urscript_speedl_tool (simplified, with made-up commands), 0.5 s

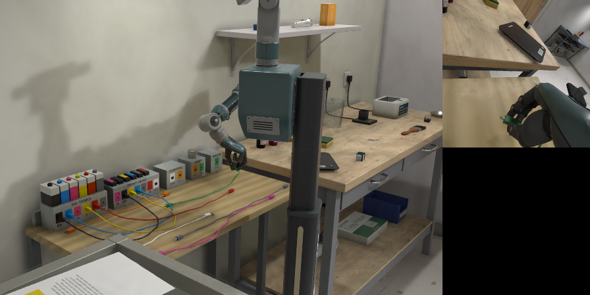R 70 683 1986, 2 100 5, 100 -2 9, 4, tips 14 35 124, 24 55 126, 4 54 125, -10 43 56, -22 42 51. Base. Camera 746, 1 29 96, 100 -2 0

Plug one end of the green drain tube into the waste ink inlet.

speedl(in_tool([0.086, 0.066, -0.008, 0.04, 0.11, -0.99]), a=5)
rq_move(255)
set_thumb([0.000, 0.000, 0.000])
set_index([0.000, 0.000, 0.000])
set_middle([0.000, 0.000, 0.000])
set_ring([0.000, 0.000, 0.000])
set_little([0.000, 0.000, 0.000])
set_base([0.000, 0.000, 0.000])
